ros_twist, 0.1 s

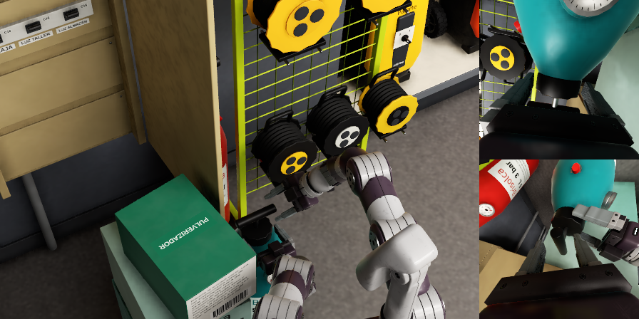R 602 -163 570, 34 57 -74, -91 0 -41, 56. L 585 -109 478, 97 -1 -26, 1 100 -1, 94. Camera -488 491 2363, 56 -28 -78, -47 -88 -2

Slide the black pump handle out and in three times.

right_twist: {linear: {x: 0.036, y: 0.049, z: -0.046}, angular: {x: 0.00, y: 0.00, z: 0.00}}
right_gripper: {position: 0.056}
left_twist: {linear: {x: 0.061, y: -0.005, z: -0.008}, angular: {x: 0.00, y: 0.00, z: 0.00}}
left_gripper: {position: 0.094}
